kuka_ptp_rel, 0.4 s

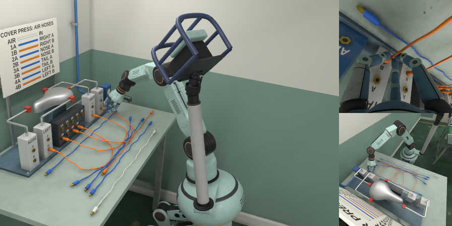R joints 32 24 85 39 43 -155, 588 -254 58, 49 9 -87, -18 98 0, 7, tips 0 -21 147, 7 2 148, -6 3 148. Torso joints 84. Base. Camera -206 1296 919, 23 -87 -44, -95 -30 10

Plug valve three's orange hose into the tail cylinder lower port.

PTP_REL {A1 -0.32, A2 0.70, A3 -1.26, A4 -0.57, A5 0.27, A6 0.89}
GRIP(0.0)
SET_thumb({thumb_x 0.0, thumb_y 4.8, thumb_z -1.7})
SET_index({index_x -8.3, index_y -4.3, index_z -4.7})
SET_middle({middle_x 8.8, middle_y -5.1, middle_z -4.7})
